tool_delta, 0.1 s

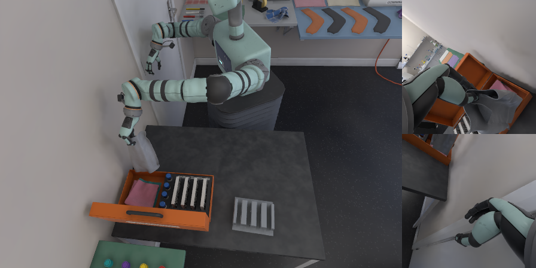R -310 788 1021, 0 100 0, -67 0 -74, 36, tips 13 15 104, 18 64 105, 3 64 105. L -322 704 494, -3 100 -6, 34 6 94, 0, tips 12 -30 105, 17 -40 105, 3 -37 105. Base. Camera 1010, -6 80 59, 100 8 0

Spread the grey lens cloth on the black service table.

R500500500500500500501t500500500i500500500m500499500 L505526494498500509500t503478491i499514493m502506496 B500500500
